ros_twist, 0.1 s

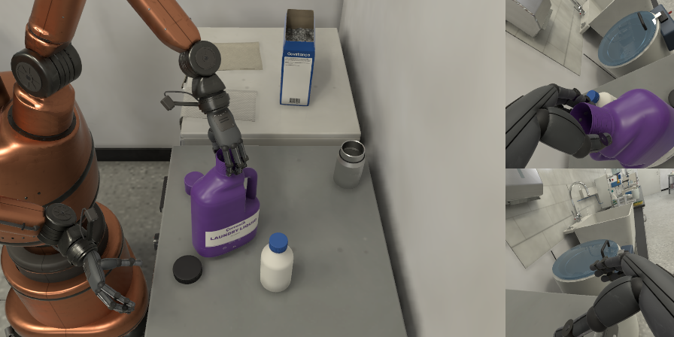R 420 384 102, 2 93 -37, 100 -2 -1, 81, tips 12 -11 103, 17 89 104, 3 90 105, -11 90 102. L 229 571 274, 0 -1 -100, -84 -54 1, 42, tips 13 -18 104, 19 -71 105, 3 -75 106, -11 -70 102. Camera 953 620 1033, -68 1 -73, 1 100 1

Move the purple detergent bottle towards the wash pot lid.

right_twist: {linear: {x: 0.000, y: 0.000, z: 0.000}, angular: {x: 0.00, y: 0.00, z: 0.00}}
right_gripper: {position: 0.081}
right_thumb: {thumb_x: 0.000, thumb_y: 0.000, thumb_z: 0.000}
right_index: {index_x: 0.000, index_y: 0.000, index_z: 0.000}
right_middle: {middle_x: 0.000, middle_y: 0.000, middle_z: 0.000}
right_ring: {ring_x: 0.000, ring_y: 0.000, ring_z: 0.000}
left_twist: {linear: {x: 0.001, y: -0.001, z: -0.038}, angular: {x: 0.00, y: 0.00, z: 0.00}}
left_gripper: {position: 0.027}
left_thumb: {thumb_x: 0.000, thumb_y: 0.000, thumb_z: 0.000}
left_index: {index_x: 0.000, index_y: 0.000, index_z: 0.000}
left_middle: {middle_x: 0.000, middle_y: 0.000, middle_z: 0.000}
left_ring: {ring_x: 0.000, ring_y: 0.000, ring_z: 0.000}
